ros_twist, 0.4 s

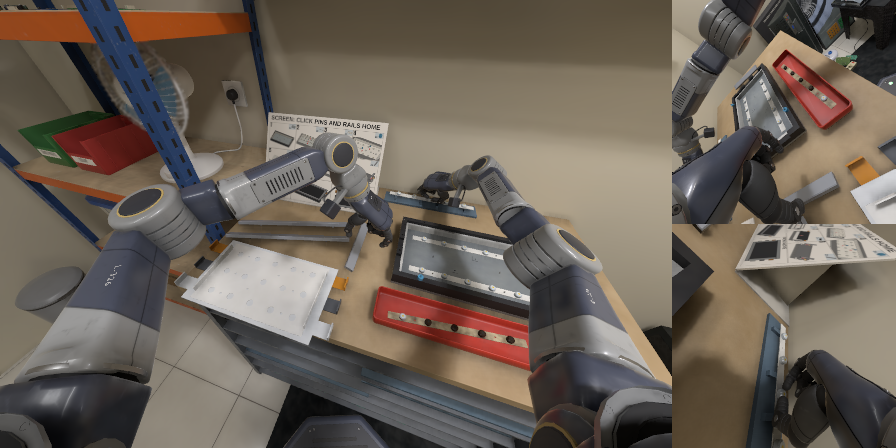R 770 -370 23, 34 -20 -92, 67 74 8, 3, tips 18 34 106, 18 58 108, 6 45 65, -10 41 58, -21 40 53. L 499 -91 108, 19 12 -98, 29 94 17, 47, tips 15 -4 123, 15 -90 124, 6 -44 74, -10 -40 66, -21 -39 59. Base. Camera 118 -4 514, 73 -2 -68, -3 -100 0

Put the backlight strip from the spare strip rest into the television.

right_twist: {linear: {x: -0.002, y: 0.000, z: 0.019}, angular: {x: 0.00, y: 0.00, z: 0.00}}
right_gripper: {position: 0.000}
right_thumb: {thumb_x: 0.000, thumb_y: 0.000, thumb_z: 0.000}
right_index: {index_x: 0.000, index_y: 0.000, index_z: 0.000}
right_middle: {middle_x: 0.000, middle_y: 0.000, middle_z: 0.000}
right_ring: {ring_x: 0.000, ring_y: 0.000, ring_z: 0.000}
right_little: {little_x: 0.000, little_y: 0.000, little_z: 0.000}
left_twist: {linear: {x: 0.000, y: 0.000, z: 0.000}, angular: {x: 0.00, y: 0.00, z: 0.00}}
left_gripper: {position: 0.047}
left_thumb: {thumb_x: 0.000, thumb_y: 0.000, thumb_z: 0.000}
left_index: {index_x: 0.000, index_y: 0.000, index_z: 0.000}
left_middle: {middle_x: 0.000, middle_y: 0.000, middle_z: 0.000}
left_ring: {ring_x: 0.000, ring_y: 0.000, ring_z: 0.000}
left_little: {little_x: 0.000, little_y: 0.000, little_z: 0.000}
cmd_vel: {linear: {x: 0.000, y: 0.000}, angular: {z: 0.000}}
